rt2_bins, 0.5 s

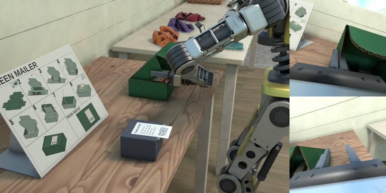R 478 -198 143, 97 9 -20, 9 -100 -2, 49. L 458 116 113, 99 12 1, 12 -99 5, 2. Base. Camera -26 1405 612, 35 -85 -40, -93 -38 0

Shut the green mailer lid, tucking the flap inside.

0 159 136 175 95 183 155 142 128 128 128 128 128 128 254 128 128 128
